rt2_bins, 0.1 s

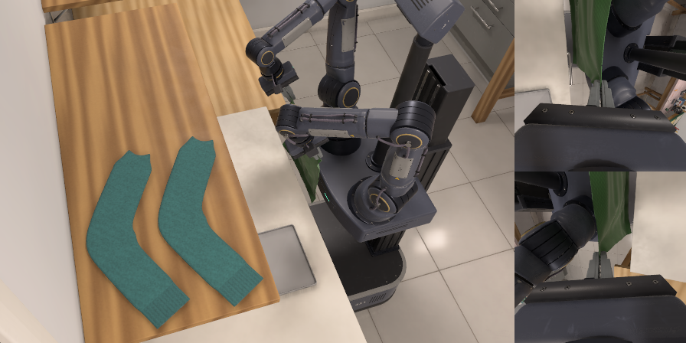R 232 -206 215, -46 7 -88, 88 0 -47, 2. L 235 38 218, -47 -4 -88, -88 0 47, 2. Base. Camera 724 866 1466, -20 -54 -82, -95 30 3

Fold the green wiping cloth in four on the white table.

0 130 128 128 128 127 128 255 130 128 128 128 127 128 255 128 128 128
